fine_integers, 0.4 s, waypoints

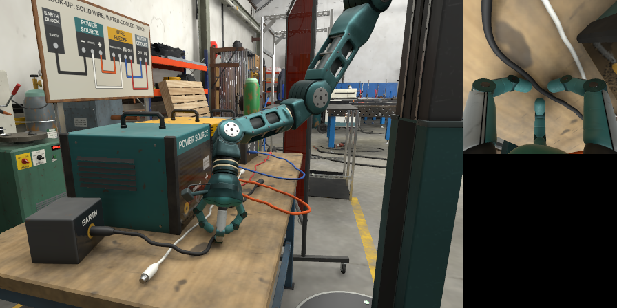R 477 301 0, 13 -5 -99, 14 -99 7, 30, tips 0 -23 137, 20 12 137, -20 11 136. Base. Camera 378 943 344, 10 -97 -22, -100 -10 -1
47653,30099,6,30690,2174,1916,2957,0,-2348,13671,1996,1152,13692,-1969,1137,13639,0,0,0

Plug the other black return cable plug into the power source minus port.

47924,29009,4751,30552,1220,2198,3993,0,-3248,13840,2284,1345,13641,-2266,1293,13672,-3,0,-3
